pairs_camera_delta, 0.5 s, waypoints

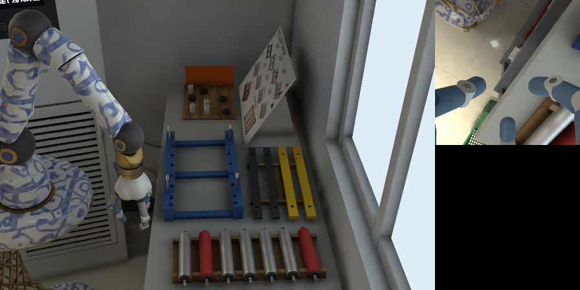R -213 190 1436, -1 82 57, 100 -3 5, 50, tips 0 -33 146, 28 17 146, -28 17 146. Base. Camera 1071, 0 -82 -57

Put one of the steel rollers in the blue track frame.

position x=+1 y=+0 z=+0 rotation rx=+0.0 ry=-0.2 rz=+0.0 thumb thumb_x=+0 thumb_y=+1 thumb_z=+0 index index_x=+0 index_y=+0 index_z=+1 middle middle_x=+0 middle_y=+0 middle_z=+1 | base forward=+93 left=-2 turn_left=+0.0
